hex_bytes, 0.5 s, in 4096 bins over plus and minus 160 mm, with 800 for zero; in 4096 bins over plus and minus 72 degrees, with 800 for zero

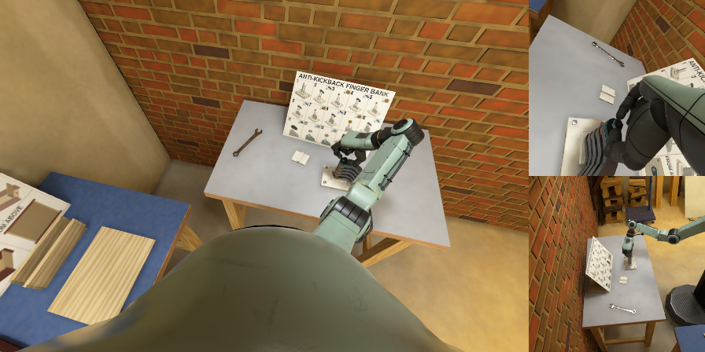R 317 728 533, 1 100 1, -73 0 68, 9, tips 22 36 129, 24 76 131, 8 52 89, -13 48 79. Base. Camera 1709, 0 85 53, 100 0 0

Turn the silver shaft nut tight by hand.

80A80C7FC808804638ED4800800800800800800800800800800800800800800800
